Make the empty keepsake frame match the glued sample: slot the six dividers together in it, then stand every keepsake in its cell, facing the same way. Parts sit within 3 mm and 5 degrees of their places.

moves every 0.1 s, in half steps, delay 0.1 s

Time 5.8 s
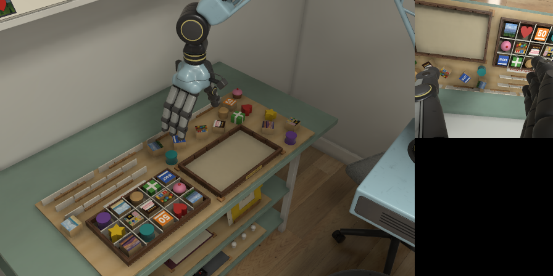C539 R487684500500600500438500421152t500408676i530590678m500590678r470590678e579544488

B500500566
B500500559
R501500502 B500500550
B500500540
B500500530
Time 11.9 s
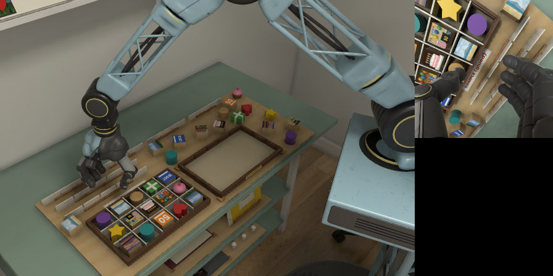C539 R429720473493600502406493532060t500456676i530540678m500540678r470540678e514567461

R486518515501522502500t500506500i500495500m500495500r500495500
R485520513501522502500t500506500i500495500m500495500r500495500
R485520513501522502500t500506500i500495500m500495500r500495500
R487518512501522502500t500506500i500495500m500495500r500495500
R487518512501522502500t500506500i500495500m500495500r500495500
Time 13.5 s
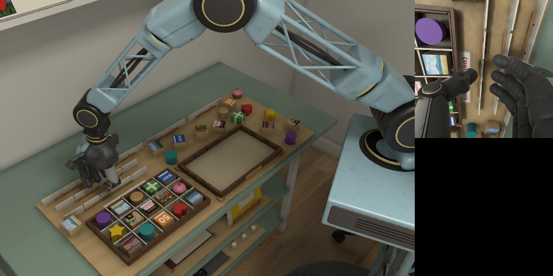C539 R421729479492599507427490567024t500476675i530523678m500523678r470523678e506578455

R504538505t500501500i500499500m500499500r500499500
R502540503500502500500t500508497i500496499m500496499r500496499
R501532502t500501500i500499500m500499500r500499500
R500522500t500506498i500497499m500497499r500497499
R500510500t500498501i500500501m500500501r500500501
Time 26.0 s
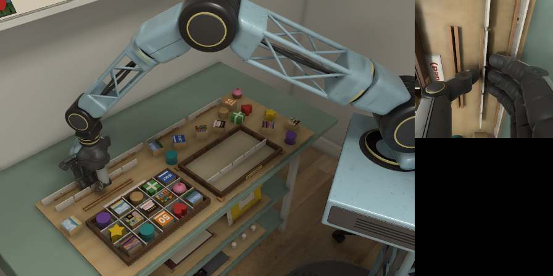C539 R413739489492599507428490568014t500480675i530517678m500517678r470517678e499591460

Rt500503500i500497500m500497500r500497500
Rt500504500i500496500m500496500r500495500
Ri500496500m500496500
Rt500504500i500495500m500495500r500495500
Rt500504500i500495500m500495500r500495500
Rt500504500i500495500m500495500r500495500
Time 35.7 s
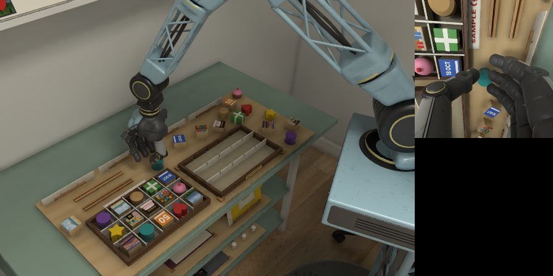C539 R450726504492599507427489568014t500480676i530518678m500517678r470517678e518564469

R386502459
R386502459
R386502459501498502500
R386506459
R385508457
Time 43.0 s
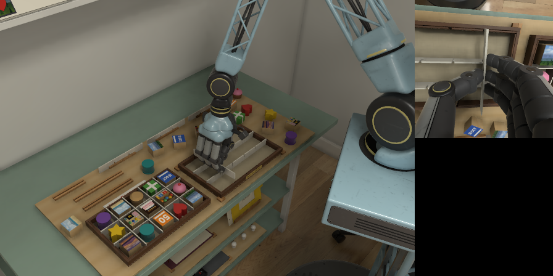C539 R506732507497599489431490428000t500489675i530510678m500510677r470509678e551555515

R500504500501500502500
R500506500502500503500
R500508500
R500510500
R498508501
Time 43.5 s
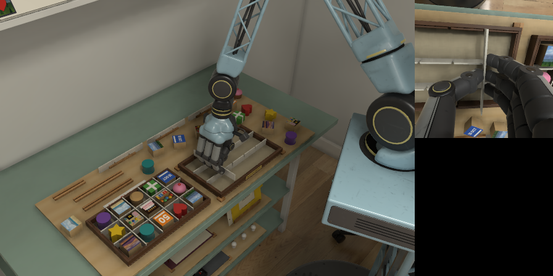C539 R506733506495599490431490428000t500489675i530510678m500510677r470509678e550556514

R497504502501500502500
R498504501
R502506499504500502500
R502508499504500502500
R502508499502500503500
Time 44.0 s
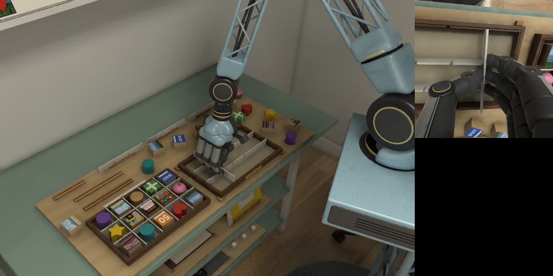C539 R506735507494599491432490428000t500489675i530510678m500510677r470509678e547557513

R503510500
R503512500501500502500
R502510499
R502510499
R500508500
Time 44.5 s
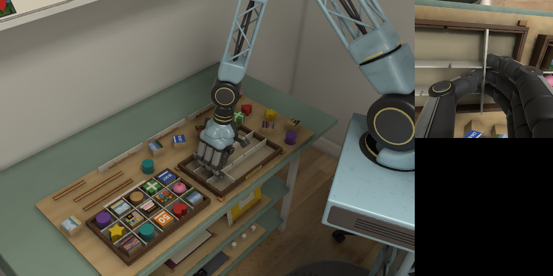C539 R506738507493599492432489428000t500489675i530510678m500510677r470509678e545558512

R500508500
hold
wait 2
Rt500510496i500494498m500495498r500494498
R500498500t500501500i500499500m500499500r500499500
Rt500499500i500501500m500501500r500501500
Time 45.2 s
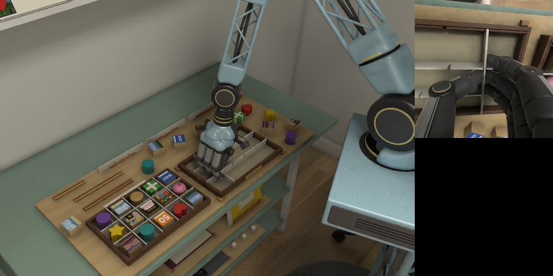C539 R506739507493599492432490428000t500489676i530510678m500510678r470510678e543559512

hold
Rt500500499i500501499m500501499r500501499
Rt500499499m500501499
Rt500495500i500505500m500505500r500505500
Rt500492499i500506500m500507500r500506500
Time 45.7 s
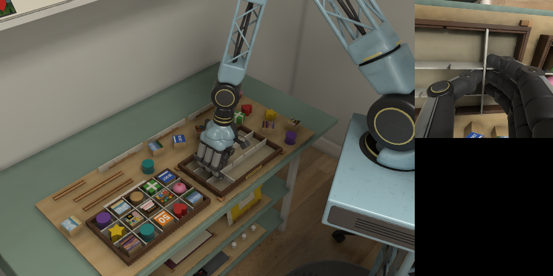C539 R506739507493599492432490428002t500487676i530512677m500512677r470512678e544559512

Rt500493500m500505501
Rt500496500
hold
hold
R497478500
R488456501500502500500
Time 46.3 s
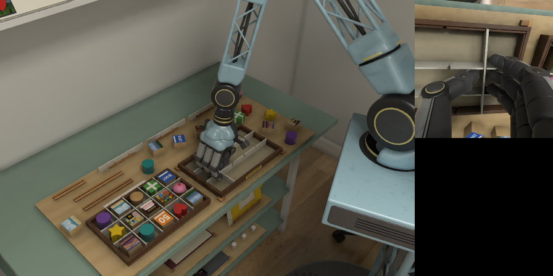C539 R506739507493599492432490428015t500480675i530518678m500518678r470517678e544559512

R453446507500516500500
R413456513500536500500
R384470517500552500500
R377480517500562500500
R375486519500568500500
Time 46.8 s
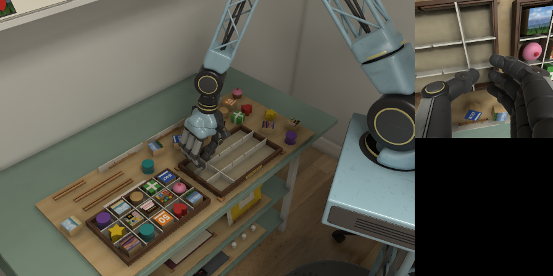C539 R491728509491599494417490445015t500480675i530518678m500518678r470517678e545554507

R372490518500570500500
R370494518503568500500
R371500516503568500500
R371502519501568502500
R374506520501568502500
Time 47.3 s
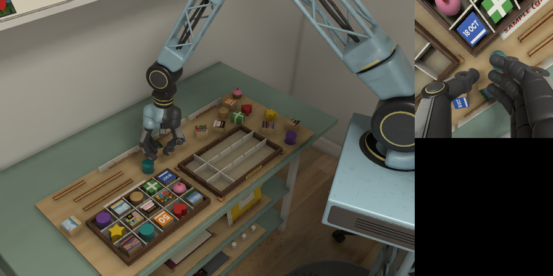C539 R458726513490600500400490503015t500480675i530518678m500518678r470517678e528562493

R376510520503568500500
R383514515503568500500
R405516512504558502500
R434514511502546503500
R467508506502526503500
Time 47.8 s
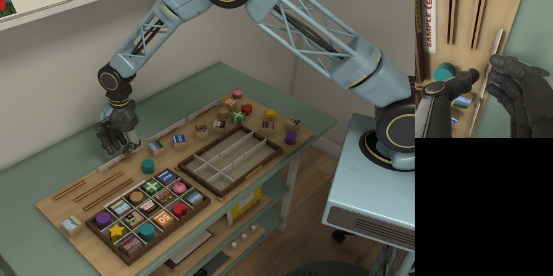C539 R430728517492600505417491554015t500480675i530518678m500518678r470517678e509579480

R489504505
R501500502501502502500
hold
R500500500
R500504500
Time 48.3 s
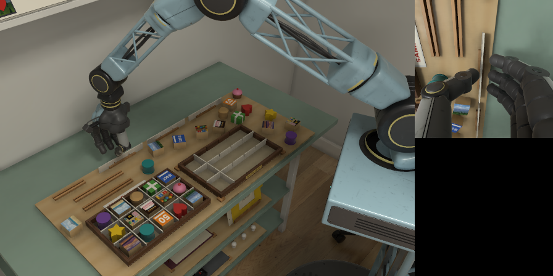C539 R424729518492599507427490568015t500480675i530518678m500518678r470517678e506582477

R503514500
R504528502500502500500
R504540502500504500500
R501542502
R502534499
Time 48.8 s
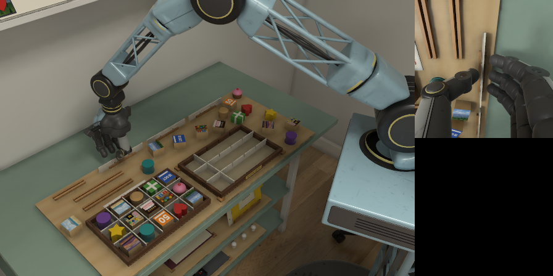C539 R424734519493599507428490568015t500480675i530518678m500518678r470517678e505585478

R500522500
R500510500
hold
hold
Rt500503500i500498500m500496500r500497500
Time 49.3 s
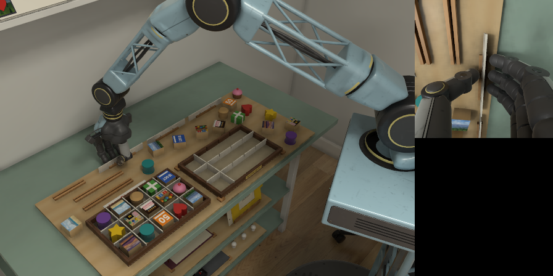C539 R424740519492599507428490569015t500480675i530518678m500518678r470517678e503589478

Rt500504500i500496500m500495500r500496500
Rm500495500
Rt500504500i500496500m500495500r500496500
Rt500504500i500496500m500495500r500496500
Rt500504500i500496500m500495500r500496500
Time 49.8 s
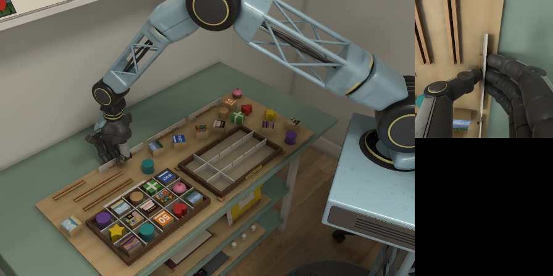C539 R424740519492599507428489569004t500484675i530514678m500512678r470513678e503589478

Rt500504500i500496500m500495500r500496500
Rt500499500i500496500m500499499r500496500
Ri500496500m500500499r500496500
Rt500508497i500498499m500495498r500497499
Rt500517493i500495497m500490497r500494497
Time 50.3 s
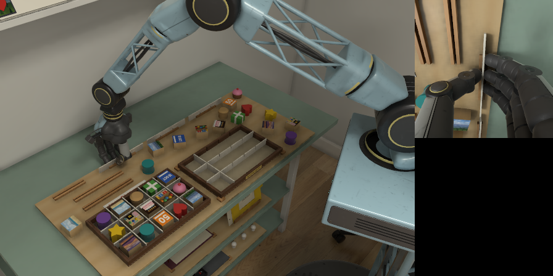C539 R424740519492599507428489569002t500485676i530509678m500509678r470509678e503589478

Rt500523489i500492496m500487495r500491495
Ri500491496
Rt500520490i500490496m500486494r500489495
hold
hold
R502478499
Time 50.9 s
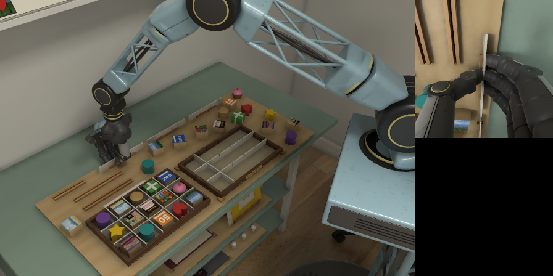C539 R424740519492599507428489569000t500488675i530509677m500509678r470509678e503589478

R507456500
R539442499
R575448498500498500500
R605462498500484500500
R619476498500466500500
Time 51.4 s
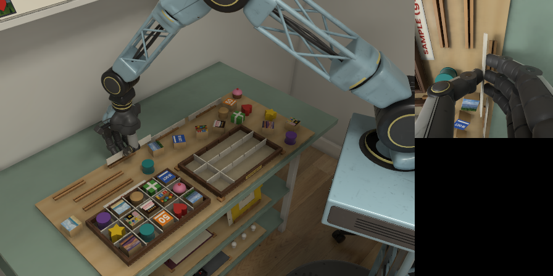C539 R434729518492599507427489567000t500488675i530509678m500508678r470509678e509578478

R628488499499448498500
R628492499497436500500
R625494499497432500500
R622496498496432498500
R618498496496434498500
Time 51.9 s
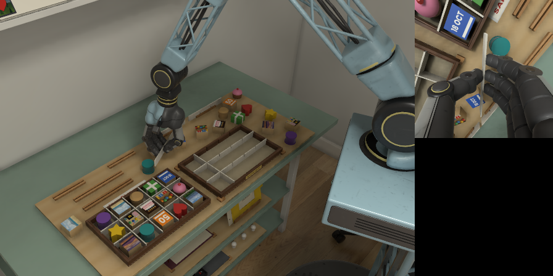C539 R466726518488599502403488523000t500488675i530509678m500508678r470509678e528560491

R615500499496436498500
R616504497496436498500
R616506497496434498500
R618510499496432498500
R618510499496432498500
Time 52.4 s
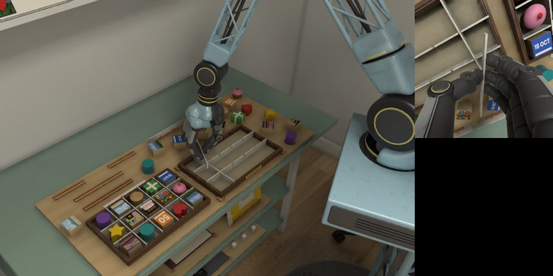C539 R497727517491599494407489465000t500488675i530509678m500508678r470509678e548553509

R600512499496438498500
R575514498499448498500
R543512498499464498500
R519506499
hold
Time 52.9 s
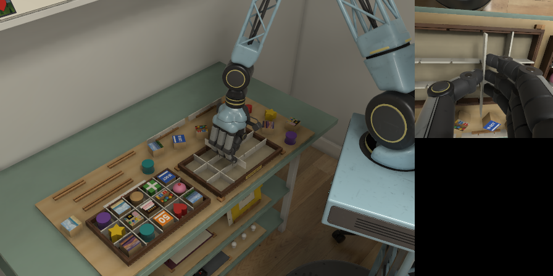C539 R517730516495599490431489428000t500488675i530509678m500508678r470509678e560553520

hold
hold
hold
hold
R500506500499500498500t500519491m500485493
R500510500
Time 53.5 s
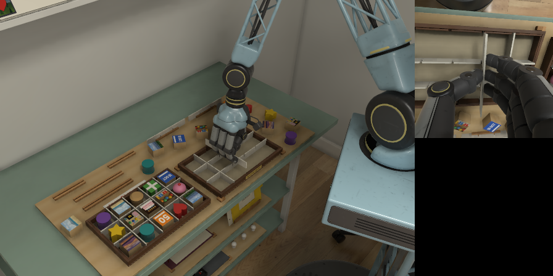C539 R517730516496599490431490428000t500488675i530509678m500508678r470509678e561553521

R500512500496500498500
R500512500496500498500
R501512502
R501510502
R500508500
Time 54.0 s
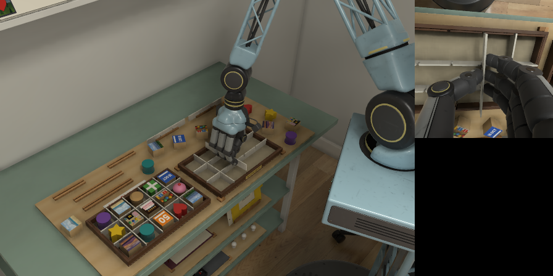C539 R517733517497599488431489428000t500488675i530509678m500508678r470508678e560556524

R498506501
R498506501500500500500
R500506500501500502500
R502508499502500503500
R502510499
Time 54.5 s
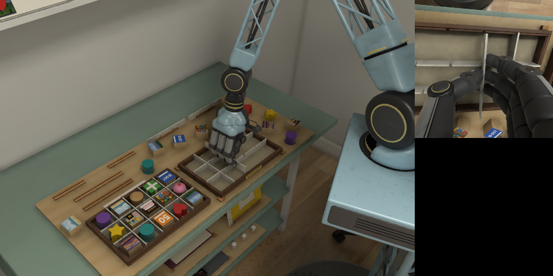C539 R517735517496599488431489428000t500488675i530509678m500508678r470508677e558557524

R502512499503500500500
R502512499
R500500500500500500500
hold
hold
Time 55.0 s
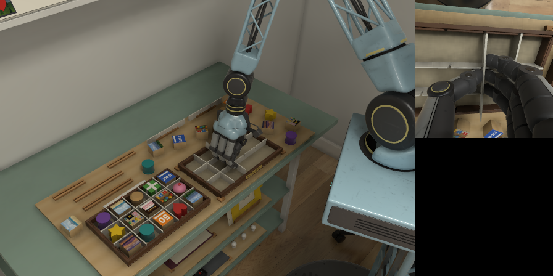C539 R517736516495599490432489428000t500488675i530509678m500508678r470508677e556557522

R499500498
hold
hold
hold
R500496500t500518491r500491496
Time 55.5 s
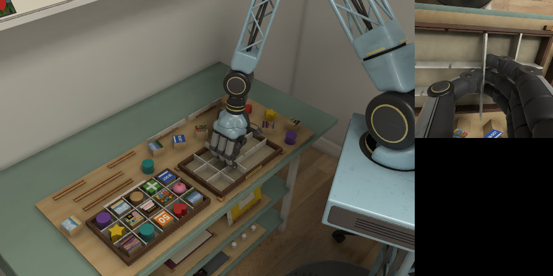C539 R517736517495599490432489428000t500488675i530509678m500508678r470508677e556557523

R500492500
R500488500
R500484500
R500480500
R500480500
